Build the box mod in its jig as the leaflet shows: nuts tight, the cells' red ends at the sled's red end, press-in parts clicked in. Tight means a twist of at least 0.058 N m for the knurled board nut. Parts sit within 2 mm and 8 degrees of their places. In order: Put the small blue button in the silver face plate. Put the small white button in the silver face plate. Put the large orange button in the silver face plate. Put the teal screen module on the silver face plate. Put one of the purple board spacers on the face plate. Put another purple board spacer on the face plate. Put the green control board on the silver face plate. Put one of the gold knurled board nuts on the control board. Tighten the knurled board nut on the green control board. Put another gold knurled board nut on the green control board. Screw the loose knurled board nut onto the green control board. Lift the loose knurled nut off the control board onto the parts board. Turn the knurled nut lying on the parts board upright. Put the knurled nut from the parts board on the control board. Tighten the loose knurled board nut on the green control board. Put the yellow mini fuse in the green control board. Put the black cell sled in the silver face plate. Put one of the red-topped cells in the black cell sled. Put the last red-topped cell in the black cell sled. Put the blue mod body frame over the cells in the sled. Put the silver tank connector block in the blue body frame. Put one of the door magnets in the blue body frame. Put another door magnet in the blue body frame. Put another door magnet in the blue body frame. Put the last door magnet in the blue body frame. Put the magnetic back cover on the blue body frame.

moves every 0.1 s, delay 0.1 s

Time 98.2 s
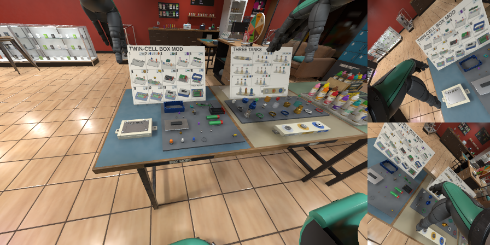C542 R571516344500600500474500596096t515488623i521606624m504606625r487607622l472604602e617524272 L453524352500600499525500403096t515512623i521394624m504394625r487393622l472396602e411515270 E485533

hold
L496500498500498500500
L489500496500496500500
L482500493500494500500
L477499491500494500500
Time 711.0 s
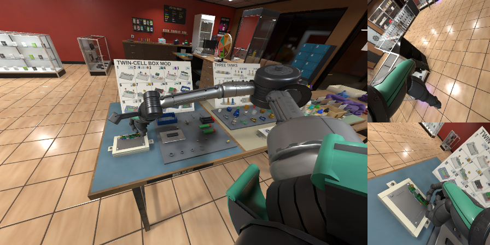C536 R460588347496600503438494578000t514537606i523555608m506544573r490540565l478540559e561521330 L366524246500600499595500470096t515512623i521394624m504394625r487393622l472396602e391525169 E460530

Rt505504498
Rt505504498
hold
Rt503499499i500501499
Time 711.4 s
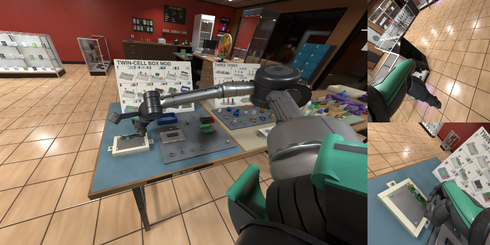C536 R460588347496600503438494578000t518536606i519556608m506544573r490540565l478540559e561521330 L366524246500600499595500470096t515512623i521394624m504394625r487393622l472396602e391525169 E460530

Rt503498499i499504499
Rt502497499i499505499
Rt498497500i501504500
Rt493499500i505501500
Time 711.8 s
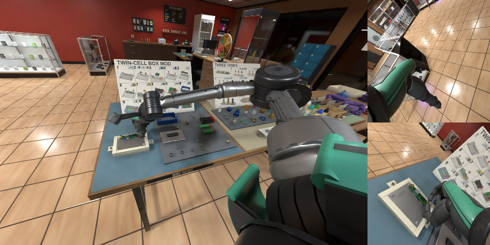C536 R460588347496600503438495578004t520534605i519560607m506544573r490540565l478540559e561521330 L365524246500600499595500470096t515512623i521394624m504394625r487393622l472396602e391525169 E460530

Rt490501500i508498500
Rt490502500i507496500
Rt495503500i503495500
Rt500505500i499494500
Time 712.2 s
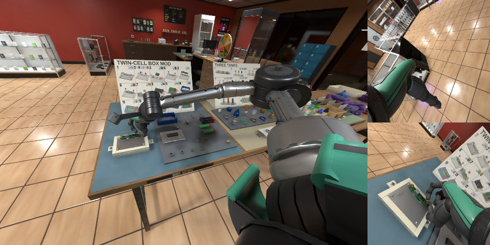C536 R460588347496600503438495578000t508535605i527557607m506544573r490540565l478540559e561521330 L365524246500600499595500470096t515512623i521394624m504394625r487393622l472396602e391525169 E460530

Rt505507499i497493499
Rt506505499i497495498
hold
Ri497497498
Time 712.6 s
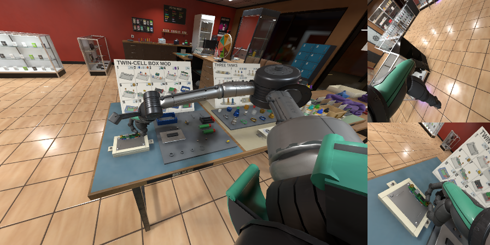C536 R460588347496600504438494578000t511538606i526554608m506544573r490540565l478540559e561521330 L366524246500600499595500470096t515512623i521394624m504394625r487393622l472396602e391525169 E460530

Rt505503498
Rt505503498i496497497
Rt506503498i496496497
Rt506504497i496496497
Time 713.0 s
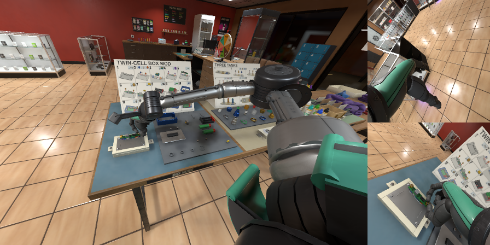C536 R460588347496600503438495578000t514537606i523555608m506544573r490540565l478540559e561521330 L366524246500600499595500470096t515512623i521394624m504394625r487393622l472396602e391525169 E460530

hold
Rt504504498i499496498
Rt502500500i499500500
Rt502498500i499502500
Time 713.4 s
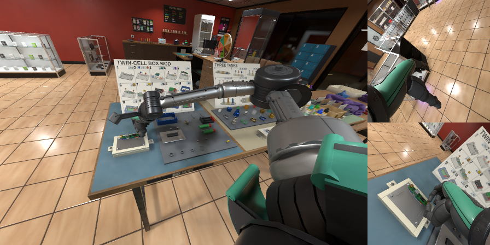C536 R460588347496600503438495578000t518536606i519556608m506544573r490540565l478540559e561521330 L366524246500600499595500470096t515512623i521394624m504394625r487393622l472396602e391525169 E460530

Rt503497500i499505500
Rt501497500i500504500
Rt496499500i504502500
Rt491500500i508499500
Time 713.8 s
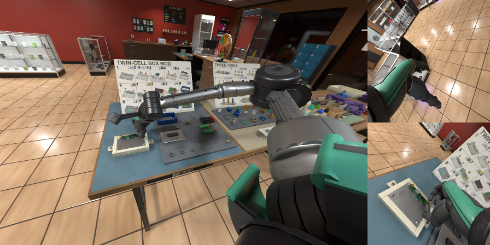C536 R460588347496600503438495578004t519533606i519560608m506544573r490540565l478540559e561521330 L366524246500600499595500470096t515512623i521394624m504394625r487393622l472396602e391525169 E460530

Rt489502500i508497500
Rt493502500i505496500
Rt499504499i501495499
Rt503506499i497494498
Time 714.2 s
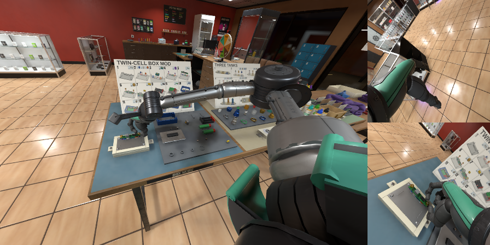C536 R460588347496600503438495578000t509535606i527557608m506544573r490540565l478540559e561521330 L365524246500600499595500470096t515512623i521394624m504394625r487393622l472396602e391525169 E460530

Rt505507499i496493498
Rt504504499i497496498
Rt504503499
Rt505503498i497497497
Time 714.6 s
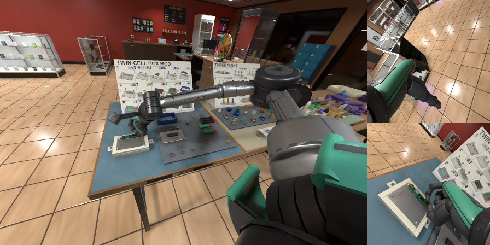C536 R460588347496600504438494578000t511538606i525554608m506544573r490540565l478540559e561521330 L366524246500600499595500470096t515512623i521394624m504394625r487393622l472396602e391525169 E460530

Rt505503498i496497498
Rt506503498
Ri496496498
Rt505504497
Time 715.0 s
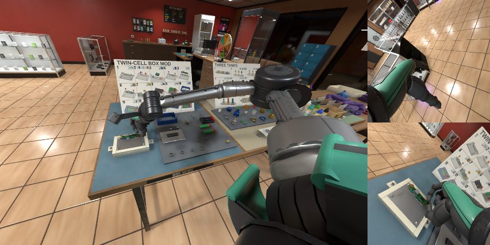C536 R460588347496600504438494578000t515536607i522555608m506544573r490540565l478540559e561521330 L365524246500600499595500470096t515512623i521394624m504394625r487393622l472396602e391525169 E460530

Rt504504497
Rt504504497
Rt502499500i499501500
Rt502498499i499505499
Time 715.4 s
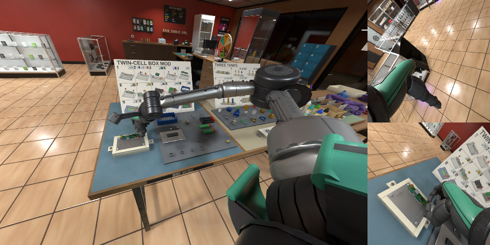C536 R460588347496600503438494578000t518536606i519555608m506544573r490540565l478540559e561521330 L366524246500600499595500470096t515512623i521394624m504394625r487393622l472396602e391525169 E460530

Rt501497499
Rt498498500i502504500
Rt493499500i506500500
Rt490501500i509497500
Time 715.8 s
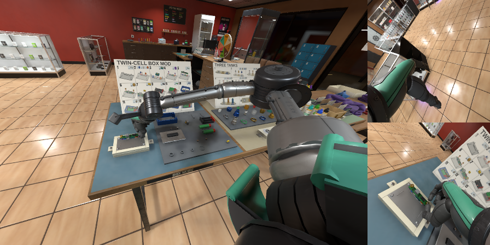C536 R460588347496600503438495578003t517534605i521560607m506544573r490540565l478540559e561521330 L366524246500600499595500470096t515512623i521394624m504394625r487393622l472396602e391525169 E460530

Rt491502500
Rt496503500i503496499
Rt501505500i498494499
Rt504507499i496493498
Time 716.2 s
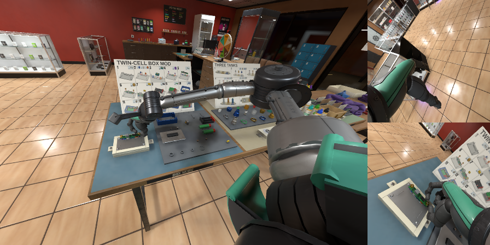C536 R460588347496600503438495578000t510537605i527555607m506544573r490540565l478540559e561521330 L366524246500600499595500470096t515512623i521394624m504394625r487393622l472396602e391525169 E460530

Rt505505499
Ri497497499
hold
Rt505503498i497497498
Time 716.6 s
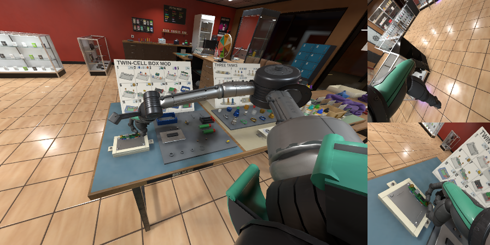C536 R460588347495600504438494578000t512538606i525554608m506544573r490540565l478540559e561521330 L366524246500600499595500470096t515512623i521394624m504394625r487393622l472396602e391525169 E460530

Rt505503498i497497498
Rt505503498i496497498
Rt505504498
Rt505504498i497496498
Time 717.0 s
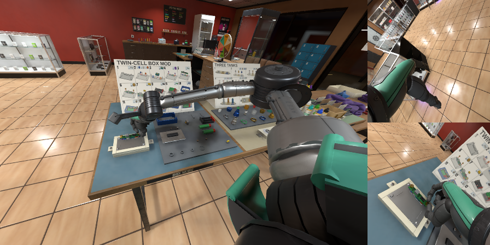C536 R460588347495600504438494578000t516536606i520556608m506544573r490540565l478540559e561521330 L365524246500600499595500470096t515512623i521394624m504394625r487393622l472396602e391525169 E460530

Rt504504497
Rt502499499i499500499
Rt502498499i500503499
Rt502497500i500505500
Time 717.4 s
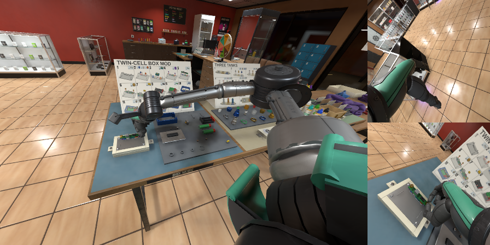C536 R460588347496600503438495578000t519536605i519556607m506544573r490540565l478540559e561521330 L365524246500600499595500470096t515512623i521394624m504394625r487393622l472396602e391525169 E460530

Rt499497500
Rt494499500i504502500
Rt491501500i508498500
Rt490502500i508496500
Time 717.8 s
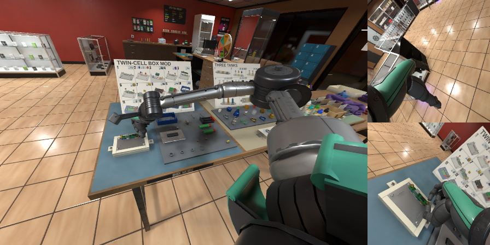C536 R460588347496600503438495578004t516533605i521560607m506544573r490540565l478540559e561521330 L366524246500600499595500470096t515512623i521394624m504394625r487393622l472396602e391525169 E460530

Rt494503500
Rt499504500i500495499
Rt504506499i497494498
Rt505506499i496493498
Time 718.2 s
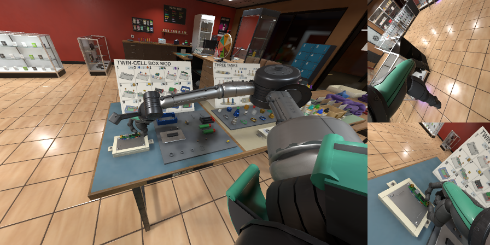C536 R460588347496600503438495578000t510538606i526554607m506544573r490540565l478540559e561521330 L366524246500600499595500470096t515512623i521394624m504394625r487393622l472396602e391525169 E460530

Rt504504499i497496499
Rt504503499
Rt505503498i497497498
Rt505503498i496497498
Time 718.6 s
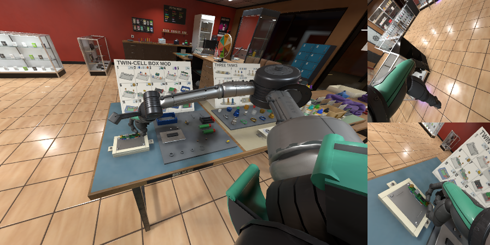C536 R460588347495600504438494578000t512538607i525554608m506544573r490540565l478540559e561521330 L365524246500600499595500470096t515512623i521394624m504394625r487393622l472396602e391525169 E460530

Rt505503497i496497497
Rt506504497i497497497
Ri498496497
Rt505505498
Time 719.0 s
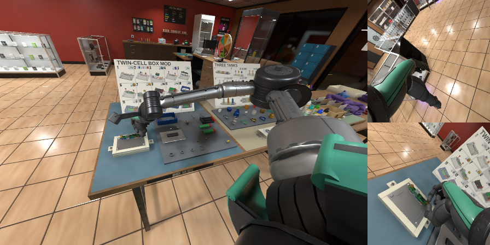C536 R460588347496600503438495578000t517536606i520556608m506544573r490540565l478540559e561521330 L366524246500600499595500470096t515512623i521394624m504394625r487393622l472396602e391525169 E460530

hold
Rt502498500i499502500
Rt502497499i499505500
Rt500497500
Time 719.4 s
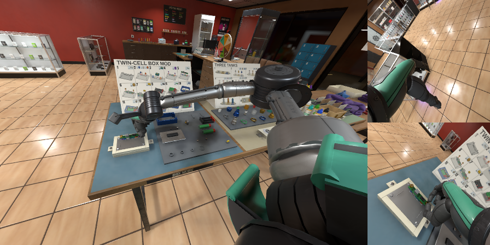C536 R460588347496600503438495578000t520535606i519557607m506544573r490540565l478540559e561521330 L365524246500600499595500470096t515512623i521394624m504394625r487393622l472396602e391525169 E460530

Rt496498500i502503500
Rt492500500i507499500
Rt490501500i509497500
Rt492502500i506496500
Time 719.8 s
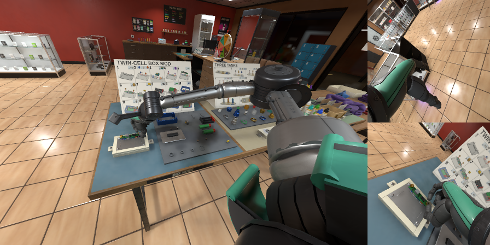C536 R460588347496600503438495578003t514534606i523560608m506544573r490540565l478540559e561521330 L366524246500600499595500470096t515512623i521394624m504394625r487393622l472396602e391525169 E460530

Rt497503500i502495499
Rt502506499i498494498
Rt505507499i496493498
Rt505505499
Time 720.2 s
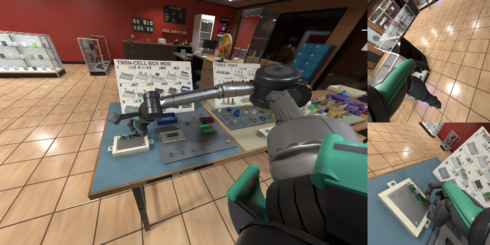C536 R460588347496600504438494578000t510538606i526553607m506544573r490540565l478540559e561521330 L366524246500600499595500470096t515512623i521394624m504394625r487393622l472396602e391525169 E460530

Rt504503499i497497499
Rt505503498i497497498
Rt505503498i496497498
Rt505503498
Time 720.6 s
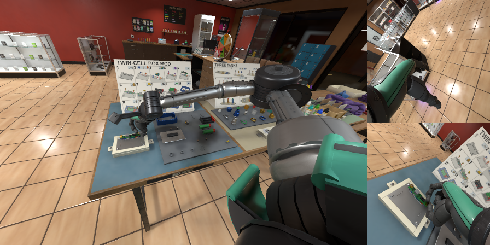C536 R460588347495600504438494578000t513537606i524554608m506544573r490540565l478540559e561521330 L365524246500600499595500470096t515512623i521394624m504394625r487393622l472396602e391525169 E460530

Rt506503497i497497497
Ri497496497
Rt505504497
Ri499496498
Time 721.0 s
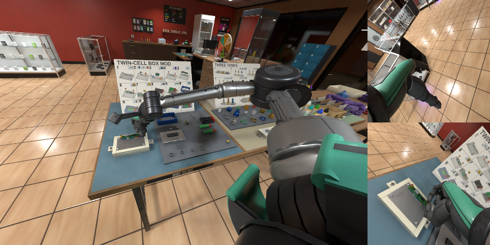C536 R460588347496600503438495578000t518536606i519556607m506544573r490540565l478540559e561521330 L366524246500600499595500470096t515512623i521394624m504394625r487393622l472396602e391525169 E460530

Rt502499500i500501500
Rt502498500i500504500
Rt501497500i499505500
Rt498498500i501504500
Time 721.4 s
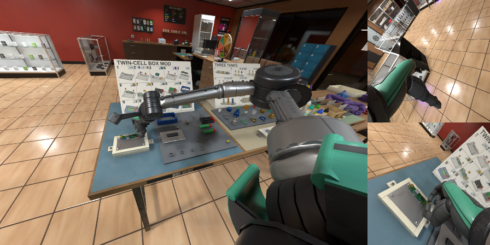C536 R460588347496600503438495578001t520535606i519558607m506544573r490540565l478540559e561521330 L365524246500600499595500470096t515512623i521394624m504394625r487393622l472396602e391525169 E460530

Rt493499500i505501500
Rt490501500i508498500
Rt491502500i508496500
Rt495503500i504496500
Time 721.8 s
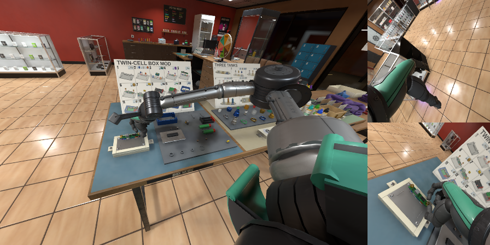C536 R460588347496600503438495578002t510534606i526558608m506544573r490540565l478540559e561521330 L366524246500600499595500470096t515512623i521394624m504394625r487393622l472396602e391525169 E460530

Rt500505499i499494499
Rt504506499i496493498
Rt505505499i496494498
hold
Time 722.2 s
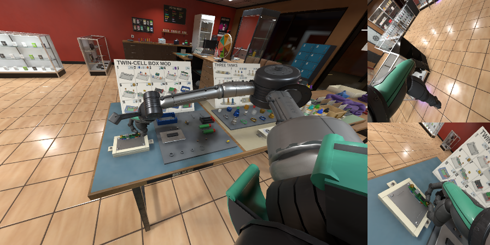C536 R460588347496600504438494578000t510538605i526553607m506544573r490540565l478540559e561521330 L366524246500600499595500470096t515512623i521394624m504394625r487393622l472396602e391525169 E460530

Rt505503499i497497498
hold
Rt505503498i496497497
Rt505503498
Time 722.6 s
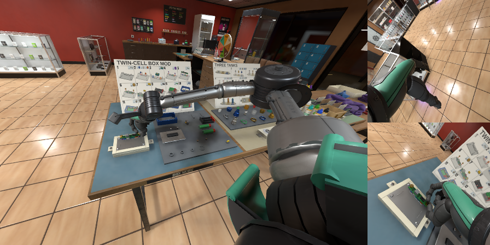C536 R460588347496600504438494578000t513537606i524555608m506544573r490540565l478540559e561521330 L366524246500600499595500470096t515512623i521394624m504394625r487393622l472396602e391525169 E460530

Rt506503497i497496497
Ri498496498
Rt505504498
Rt503500500i499500500
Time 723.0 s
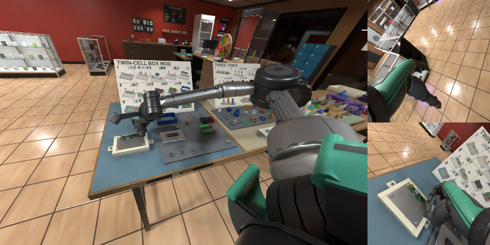C536 R460588347496600503438495578000t518536606i519556608m506544573r490540565l478540559e561521330 L366524246500600499595500470096t515512623i521394624m504394625r487393622l472396602e391525169 E460530

Rt502498500i499503500
Rt502497500i499505500
Rt500497500
Rt495499500i503502500
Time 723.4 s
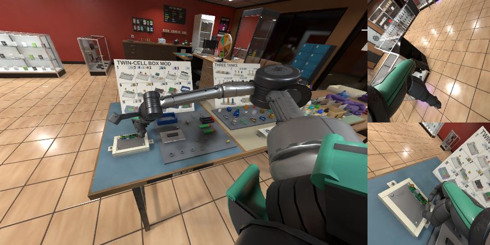C536 R460588347496600503438495578002t520534606i518559608m506544573r490540565l478540559e561521330 L365524246500600499595500470096t515512623i521394624m504394625r487393622l472396602e391525169 E460530

Rt491500500i508499500
Rt489502500i509497500
Rt493503500i506496500
Rt498504499i501495499
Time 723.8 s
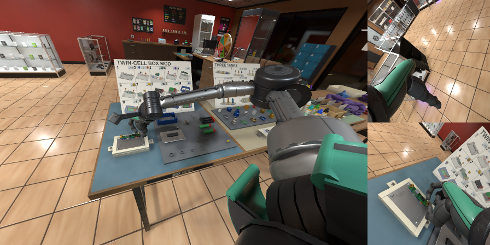C536 R460588347496600503438495578001t509535606i527558608m506544573r490540565l478540559e561521330 L365524246500600499595500470096t515512623i521394624m504394625r487393622l472396602e391525169 E460530

Rt503506499i497494498
Rt505506499i496493498
hold
Rt504503499i497496498
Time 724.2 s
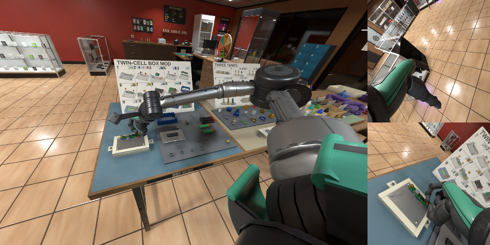C536 R460588347495600504438494578000t511539606i526553607m506544573r490540565l478540559e561521330 L366524246500600499595500470096t515512623i521394624m504394625r487393622l472396602e391525169 E460530

Rt505503498
Ri496497498
Rt506503498
Rt506503497i496497497
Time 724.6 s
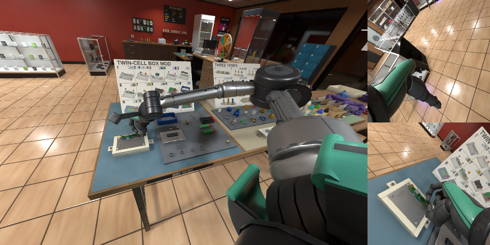C536 R460588347495600503438494578000t513537606i523554608m506544573r490540565l478540559e561521330 L366524246500600499595500470096t515512623i521394624m504394625r487393622l472396602e391525169 E460530

Rt506504497i497497497
hold
Rt504505498
Rt502499500i499501500
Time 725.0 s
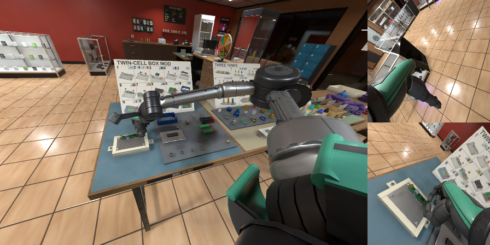C536 R460588347496600503438495578000t518536606i519556608m506544573r490540565l478540559e561521330 L366524246500600499595500470096t515512623i521394624m504394625r487393622l472396602e391525169 E460530

Rt502497500i499504500
Rt501497500i499505500
Rt497497500i502503500
Rt493499500i506500500
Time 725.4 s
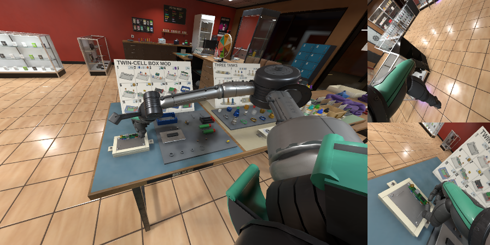C536 R460588347496600503438495578003t520534606i519560607m506544573r490540565l478540559e561521330 L365524246500600499595500470096t515512623i521394624m504394625r487393622l472396602e391525169 E460530

Rt490501500i509497500
Rt491502500
Rt495504500i502496500
Rt501506499i498494499
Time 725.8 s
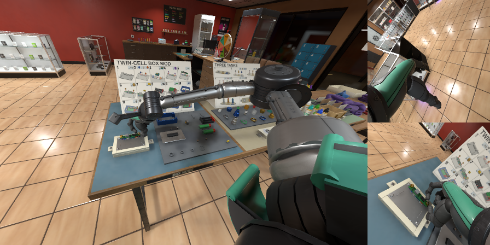C536 R460588347496600503438495578000t509535606i528557608m506544573r490540565l478540559e561521330 L365524246500600499595500470096t515512623i521394624m504394625r487393622l472396602e391525169 E460530

Rt505507499i496493498
Rt505505499
Ri497496498
Rt505503499i497496498
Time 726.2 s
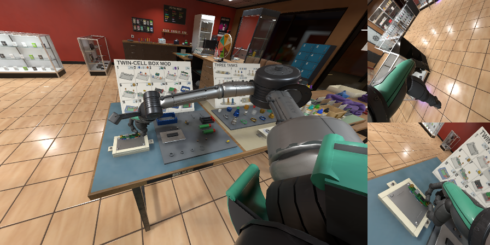C536 R460588347496600504438494578000t511538606i526554608m506544573r490540565l478540559e561521330 L366524246500600499595500470096t515512623i521394624m504394625r487393622l472396602e391525169 E460530

Rt505503498i496496497
Rt505503498i496496497
Rt505503497
Rt505504497i497496497
